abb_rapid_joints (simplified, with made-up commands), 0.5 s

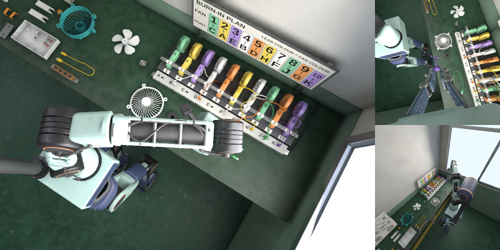R joints 40 20 -21 76 19 105 -151, 313 -304 437, 0 40 -92, 100 2 0, 15. Torso joints 372. Base. Camera 200 -396 1232, 16 12 -98, 52 -85 -1
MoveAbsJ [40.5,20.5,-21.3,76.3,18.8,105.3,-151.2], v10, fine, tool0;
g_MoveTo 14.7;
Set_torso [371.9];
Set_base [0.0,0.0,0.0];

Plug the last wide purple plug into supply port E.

g_MoveTo 0.3;
Set_base [0.0,0.2,0.0];
